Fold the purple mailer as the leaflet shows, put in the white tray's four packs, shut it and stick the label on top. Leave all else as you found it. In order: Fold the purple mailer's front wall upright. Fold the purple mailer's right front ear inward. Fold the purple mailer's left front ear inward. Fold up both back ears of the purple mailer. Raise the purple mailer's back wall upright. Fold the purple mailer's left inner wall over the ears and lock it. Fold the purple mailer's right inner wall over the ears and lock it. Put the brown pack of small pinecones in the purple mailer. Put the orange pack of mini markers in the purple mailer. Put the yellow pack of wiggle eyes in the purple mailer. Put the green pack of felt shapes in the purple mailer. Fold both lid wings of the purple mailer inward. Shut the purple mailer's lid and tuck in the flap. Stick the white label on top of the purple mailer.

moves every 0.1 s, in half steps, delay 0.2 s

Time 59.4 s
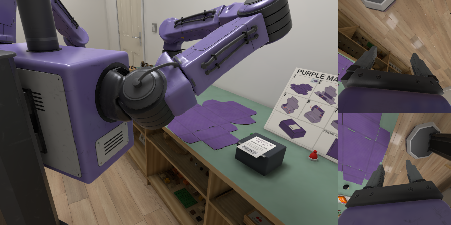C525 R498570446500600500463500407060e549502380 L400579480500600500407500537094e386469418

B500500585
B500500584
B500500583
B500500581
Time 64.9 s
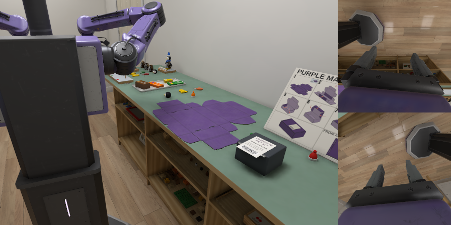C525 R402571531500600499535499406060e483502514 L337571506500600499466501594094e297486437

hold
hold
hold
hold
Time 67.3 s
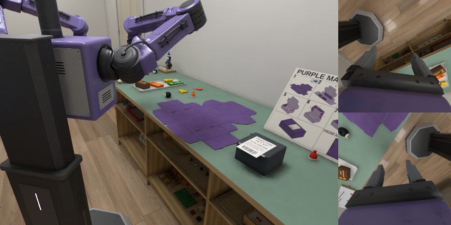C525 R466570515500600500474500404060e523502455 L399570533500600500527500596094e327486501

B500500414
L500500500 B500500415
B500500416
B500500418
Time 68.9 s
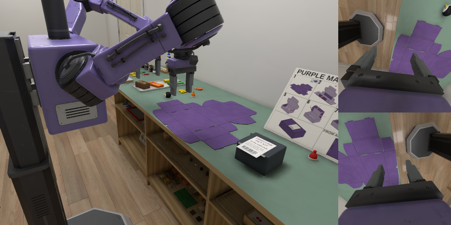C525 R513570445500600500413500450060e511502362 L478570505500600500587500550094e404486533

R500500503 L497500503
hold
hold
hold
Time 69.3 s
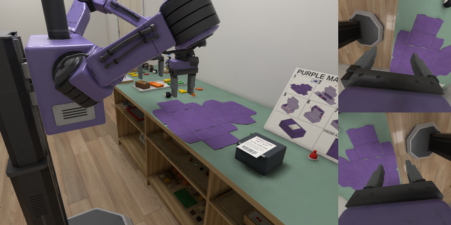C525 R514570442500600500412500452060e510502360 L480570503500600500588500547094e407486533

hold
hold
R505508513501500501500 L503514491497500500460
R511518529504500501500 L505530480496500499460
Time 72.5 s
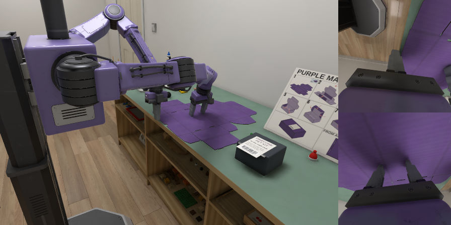C525 R538618502488597523411500454060e510543416 L488615481504598483588505547000e438506530

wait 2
L504508501
R500516500 L506514503
L506520503500502500500
L506520505
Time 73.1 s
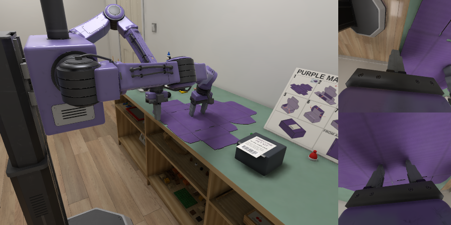C525 R538618502488597523411500454060e510543416 L489616481504598483588505547000e438506530

L509514505
L511508505
L513502507
L516504507
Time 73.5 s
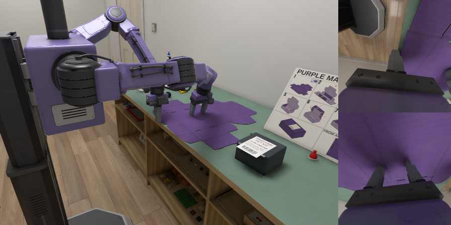C525 R538618502488597523411500454060e510543416 L490618482504598483589505546000e439508530

L513504507
L509502505
L510496504
L510486504
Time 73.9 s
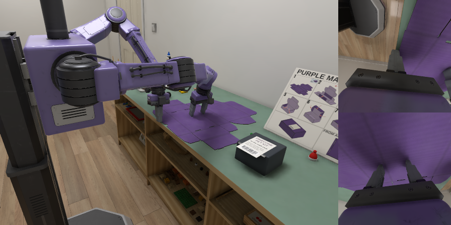C525 R538618502488597523411500454060e510543416 L491618483503598483589505546000e440508530

L511476505
L513470507
R499516499 L517468508
L519466509
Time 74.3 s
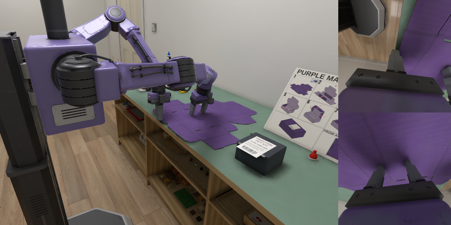C525 R538618502488597523411500454060e510543416 L491615483503598482589506546000e438507530

L524462512
L529464513
L523474511e493500507
Le496502507
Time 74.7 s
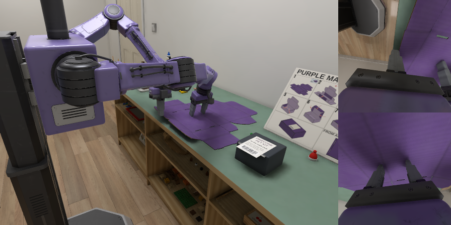C525 R538618502488597523411500454059e510543416 L493609484502598482589506546000e436505531

hold
L510500504
hold
L507502501
L498506496504500490500
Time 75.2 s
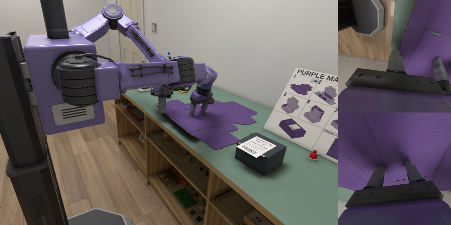C525 R538618502488597523411500454059e510543416 L494608485503598482588506546000e436505532

L486510489508500483500
L477510484512500476500
L474512484512502476526
L486518492512502476500
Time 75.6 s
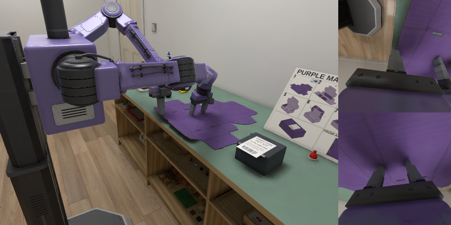C525 R538618502488597523411500454059e510543416 L492609483511598486588497547000e435501529

R499516499 L503524503512500476500
L516526509512500476500
L520526511512500478500e528468394
L520524511511500483500e524484416
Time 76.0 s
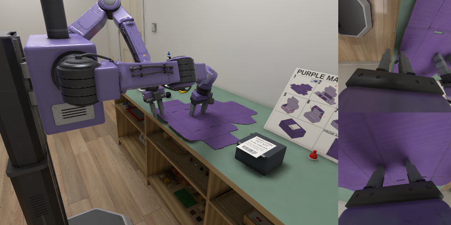C525 R538618502488597523411500454059e510543416 L491613482526596494587479545026e438492515

L520522511507500487500e521498443
L523512513e514498459
L529498516e508496471
L526486513
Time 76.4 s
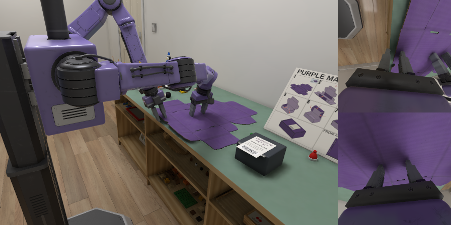C525 R538618502488597523411500454059e510543416 L495616484534594499585470544026e442490503

L519480509
L519472509
L524468512
L532464516
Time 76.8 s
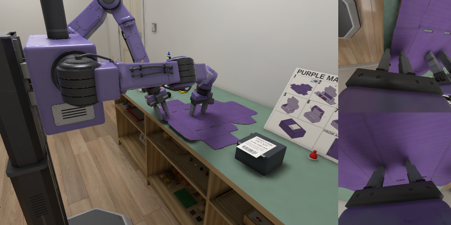C525 R538618502488597523411500454059e510543416 L497613486534594499585470544027e441489503

L537466519
L549474524
L556480528
L560486529
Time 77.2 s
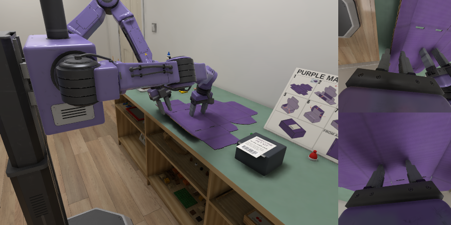C525 R538617502488597523411500454059e510543416 L502607488534594498585470544027e437490513

L559488531
L555498530
L553504528
L549514527
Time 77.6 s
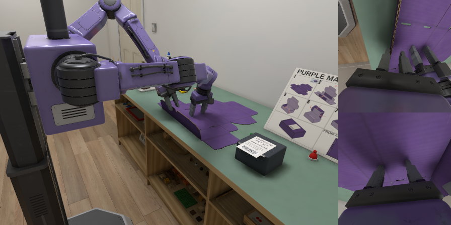C525 R538618502488597523411500454059e510543416 L511605493534594498585470544027e438495519

L545520523
L535524519
L526522513
L516516509
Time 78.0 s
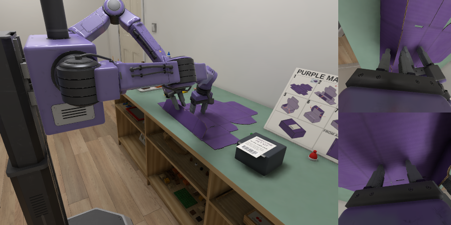C525 R538618502488597523411500454059e510543416 L518607496534594499585470544026e441500521

L507508504
L491496497496500510500
L479488491489500520500
L470486485484500529500
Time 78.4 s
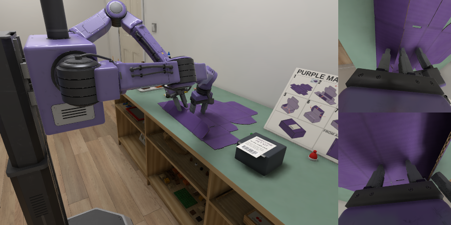C525 R538618502488597523411500454059e510543416 L519608497533594498585471544026e442502522

L466490484483500533500
L461500483484502532500
L457508484485502527500
L469510490489502517500
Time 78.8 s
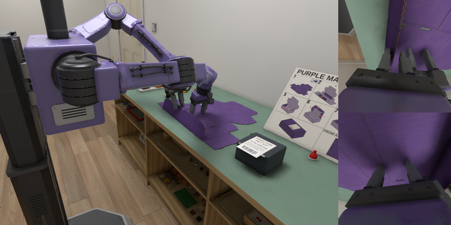C525 R538618502488597523411500454059e510543416 L513606494516598490588491546026e440506527

L481506496493500510500
hold
hold
hold
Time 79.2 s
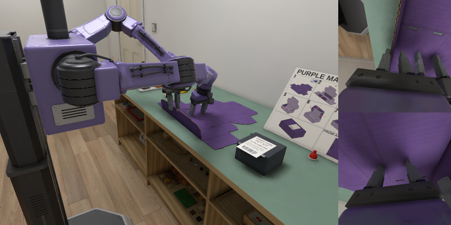C525 R538618502488597523411500454059e510543416 L509606492508598485589500546026e440507529

L504502501500500500474
Le499506504
hold
L501502501
hold
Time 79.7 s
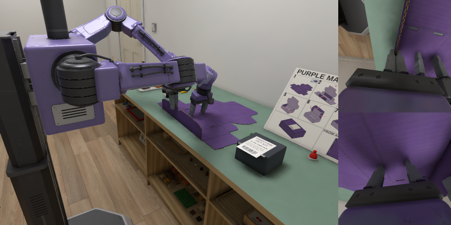C525 R538618502488597523411500454059e510543416 L509606492508598485589500546003e439508530

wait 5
L500504500
hold
hold
R500498497
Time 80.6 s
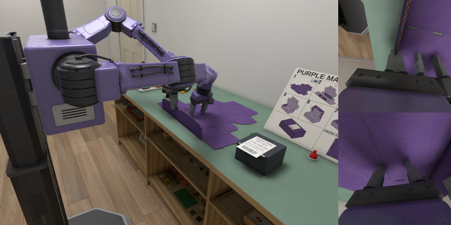C525 R538618502488597523411500454059e510543416 L509606492509598485589499546002e439508530

R500476492e512484478
R499440477e524462460 Le504502498
R500408462
R498410432499500499500
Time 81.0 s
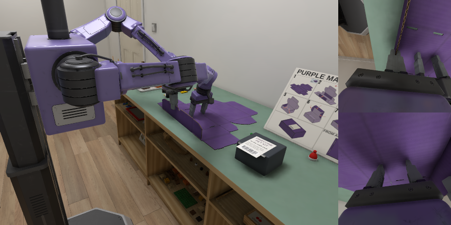C525 R538616501488597523411500454060e512540413 L509606492508598485589500546002e439508530

R497428404494500497510
R497446384493500499500
R496452376493500499500e521450382
R496454376493500499500e511456381
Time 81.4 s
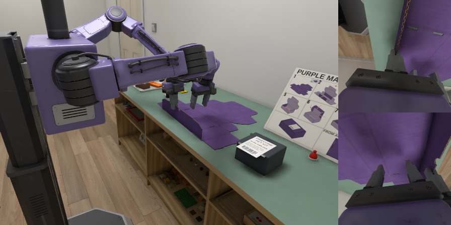C525 R537601489490597522411501454070e518527396 L509606492508598485589500546002e439508530

R495458374491500497500e502464384
R485462376491500497500e494466384
R471470379493500499500e487474386
R446486388e481482392
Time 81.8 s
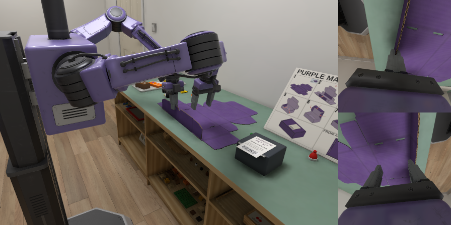C525 R537593467492598518411501454070e520520375 L509606492508599485589500546002e439508530

R423504400e477494399
R411522411e476504409
R414538422e478514424
R442570448e492528456 L500504503
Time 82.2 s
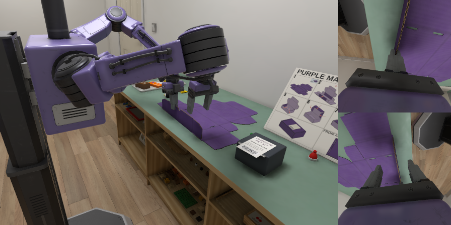C525 R527591448493598517411501454070e516518356 L509606492508599485589500546002e439508530

R472600474e507538493
R496612493e516540515
R509602503e518538525
R526564513e515528528
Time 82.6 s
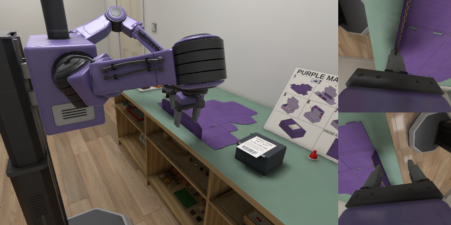C525 R518604439492598516411500454070e516524352 L509606492508599485589500546002e439508530

R543530521e512516528
R556506534e512508539
R555502544e514506549
R543500560e515502560
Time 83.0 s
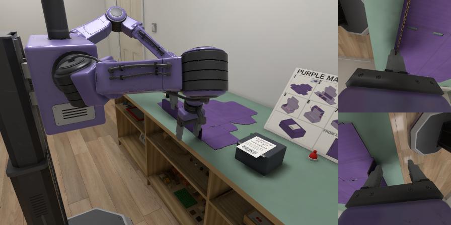C525 R523615441492598516411500454070e518528357 L509606493508599485589500546002e439508530

R525500570e515506572
R502498574
R487498570
R467500565 L499504499
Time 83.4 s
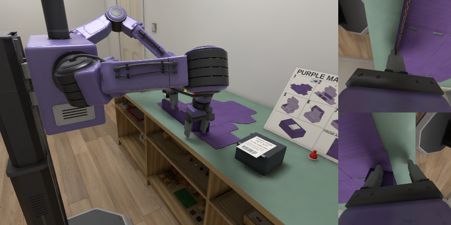C525 R529615452491598515411499454070e521528369 L509606493508599485588500547002e439507530

R458500559
R463500545
R481500529
R493500513
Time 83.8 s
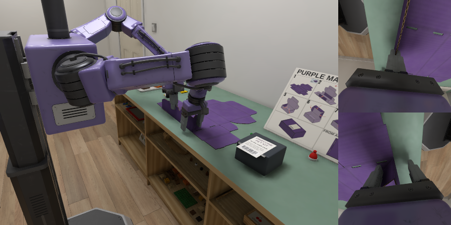C525 R524615463492598515411500454070e521527379 L509606493508599485588500547002e439507530

hold
hold
R500500500500500500460
R500500500500500500460
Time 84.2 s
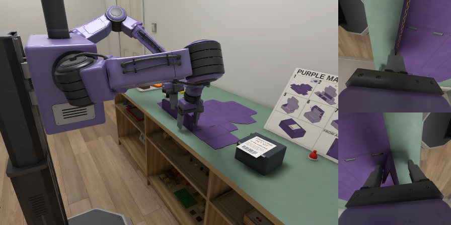C525 R522615466492598516411500454070e521527380 L509606493508599485589500546002e439507530

R500500500500500500460
R500500500500500500478
hold
hold
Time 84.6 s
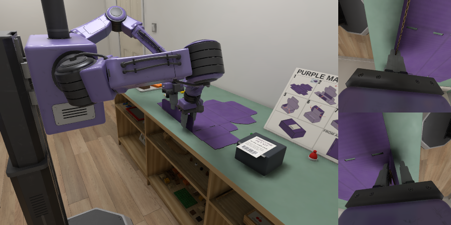C525 R522615466492598516411500454016e521527380 L508606493508599485589500546002e439508530

hold
R499500499499498501496
R499500499499498501504
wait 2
L501504501500498500540
L501504501500498500540
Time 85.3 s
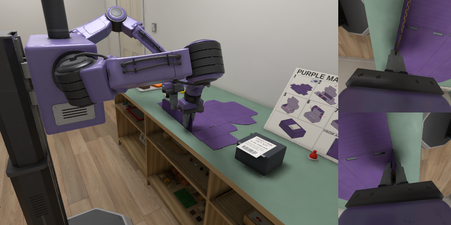C525 R523615466492598516411500455013e521527380 L508606492507599485589500545002e439508530

L501504501500498500540
L501500501500498500532
hold
hold
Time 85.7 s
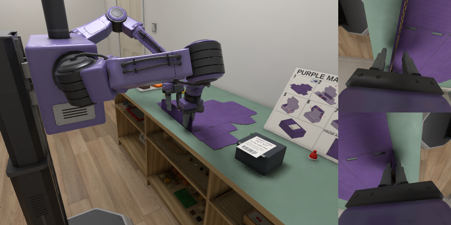C525 R522615465492598515411500454013e521527380 L509607493507599485589501546071e440508530

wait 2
L500492500
L500478500
L496452504
L489422509
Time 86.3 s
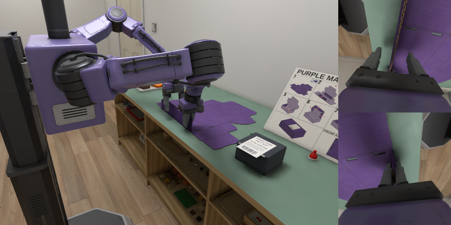C525 R522615465492598515411500454013e521527380 L509606493507599485589501546070e439507530

L469418521
L440440534e426466538
L414472548500500500500
R499500501 L398492555
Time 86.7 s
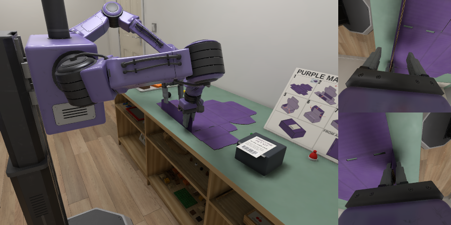C525 R523615465492598515411500454013e521527380 L506594495508599485589500546070e431500533

L398510555
L407530552
L430558542
L464586527e499536524
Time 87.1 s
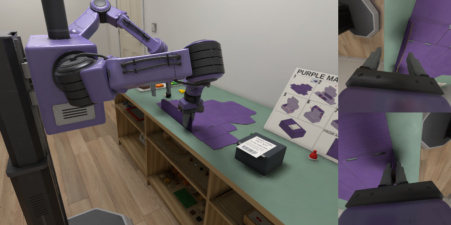C525 R522615466492598515411500454013e521527380 L489593504509598485589500547070e414499541

L490602513
L503600506
L516576509
L532542519
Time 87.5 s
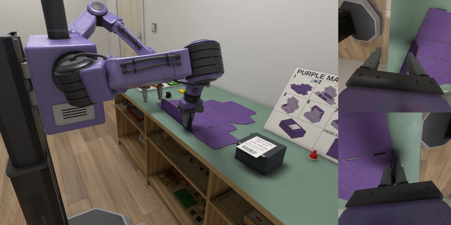C525 R522615466492598516411500454013e521527380 L482608509508598485589500546070e417505544

L550514525
L564502522
L571500509
L575498488
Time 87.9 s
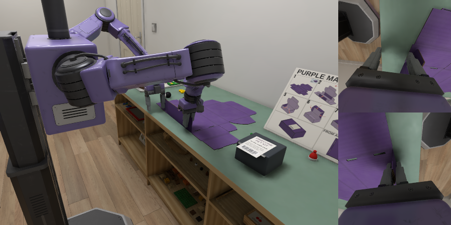C525 R522615466492598516411500455013e521527380 L488615512508599485589500546070e423510544

L567498470e552518474
L555498453
L538500442
L525500430
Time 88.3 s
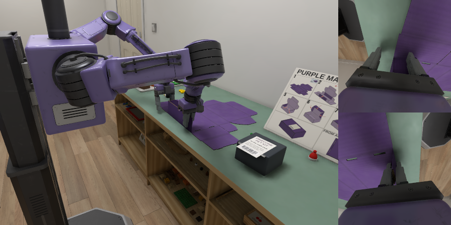C525 R523615466492598515411500455013e521527380 L501615510507599485589501546070e432513539

L518500437
L514500456
L509500479
hold
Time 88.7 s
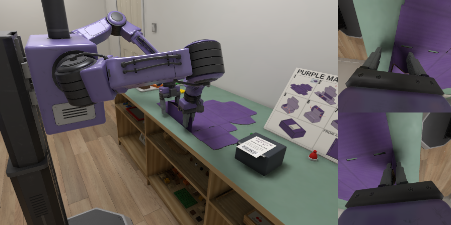C525 R522615465492598515411500454013e521527380 L505615499507599485589500546070e439512533

hold
L500498500500502500460
L500498500500502500460
L500500500500500500460
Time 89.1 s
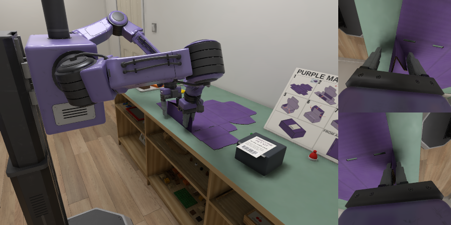C525 R522615466492598515411500454013e521527380 L506615497508599485589500547070e439512533

L500500500500500500475
hold
hold
hold
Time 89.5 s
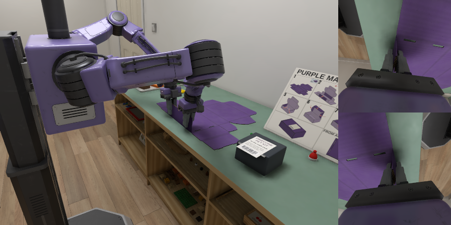C525 R522615466492598515411500455013e521527380 L506615497508599485589500546014e439512533

L500500500500500500495
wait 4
L499498499
hold
hold
hold
L503496503500502500540
L507496507500502500540
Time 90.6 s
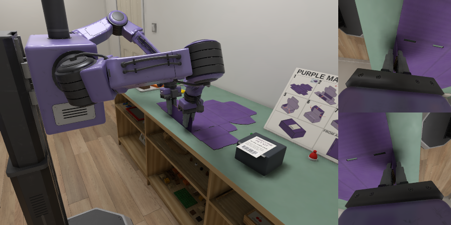C525 R522615466492598515411500455013e521527380 L506615497508599485588500547013e439512533

L507496507500500500540
L504498504500500500540
L506494508500500500536
L510486515
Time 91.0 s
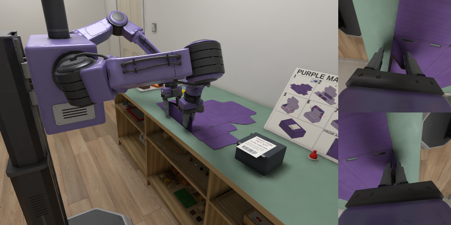C525 R522615466492598515411500454013e521527380 L507614498508599485589500546089e439512533

L509472517
L505454513
L497422509e468470511
L495398511499498501500
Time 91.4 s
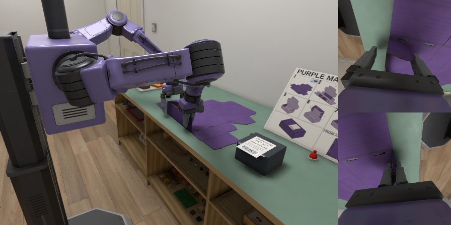C525 R522615466492598515411500454013e521527380 L509610501508599485589500546094e438511534

L494392527494484503500
L490408546490466507500
L488442563486448512500
L487472575483436515500
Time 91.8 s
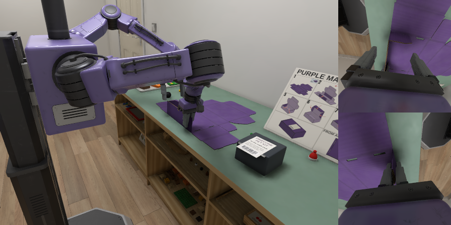C525 R522615465492598515411500454013e521527380 L508592505508598483584502554094e430504536

L488490580482432516500
L488496582482430516500
L488498582481428515500
L485500582481428515460e471512525
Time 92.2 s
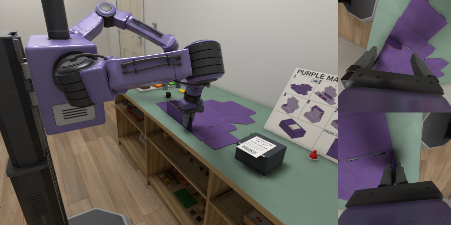C525 R522615466492598515411500454013e521527380 L505588519507597476555516582094e424503539

L481506584481428515460e470516526
L474516586482430516460e470518526
L467528590482430516460
R500500500501500501500 L462536590481430518460
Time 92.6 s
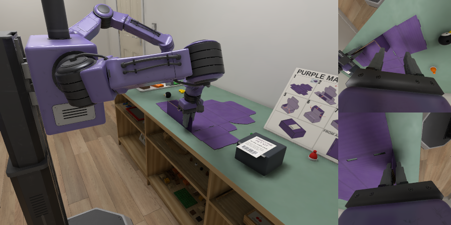C525 R522615466492598515411500454013e521527380 L502589534511594468513530594042e418506544

R500498500507500504500 L459546590482430516486
R501494499513500507500 L461558582483434515500
R501492496519500509500e503522456 L475582556488452510500
R503492494519500509500e503526456 L488602524492472506500
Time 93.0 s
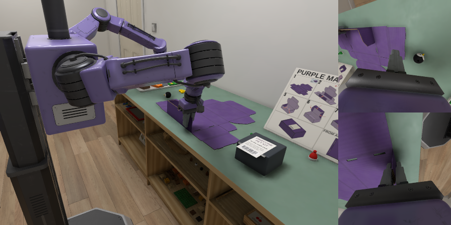C525 R522614466490598518411500454013e521528378 L495597550517591463470540586000e413510548

R501496496513500507500e500516467 L499596501
L507574490
L516542468
L525516450501500499500
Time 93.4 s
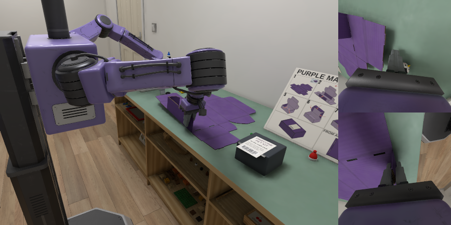C525 R523613465487596526411500454013e521530373 L494613552519590462458543580000e416518550

L524486451499500499500
L519460463493500496500
R499504501496500499500 L516442471487500493500
R495504506490498496500 L523434467483500489500
